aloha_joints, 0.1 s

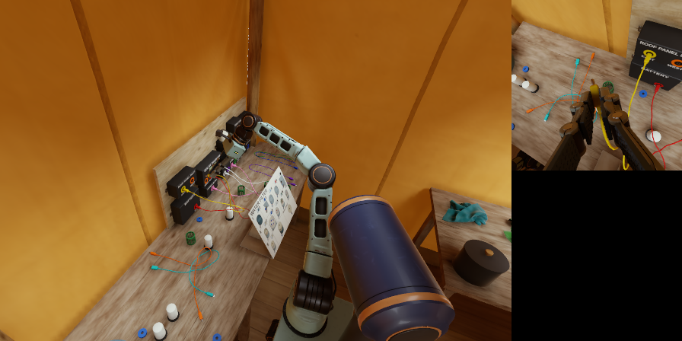R joints 81 58 88 64 -32 80 -54, 558 -310 464, 45 37 -81, 63 -77 0, 11. Torso joints 421. Base. Camera 57 454 1184, 29 -73 -61, -91 -40 5
[1.420, 1.014, 1.532, 1.119, -0.550, 1.396, -0.936, 0.08, 0.421, 0.000, 0.000, 0.000]

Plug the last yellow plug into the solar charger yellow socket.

[1.419, 1.015, 1.531, 1.117, -0.550, 1.397, -0.937, 0.00, 0.421, 0.000, -0.004, 0.000]
